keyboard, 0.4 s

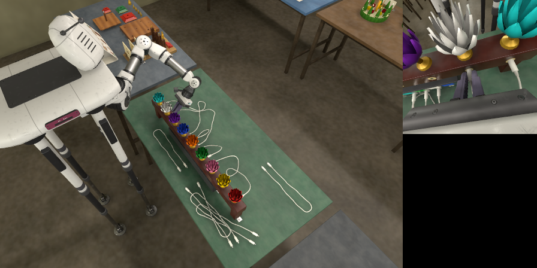R -191 1313 1085, -59 71 -39, -54 1 84, 11. Base. Camera 2248, -2 82 57, 100 2 0

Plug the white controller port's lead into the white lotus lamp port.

> d1 z18
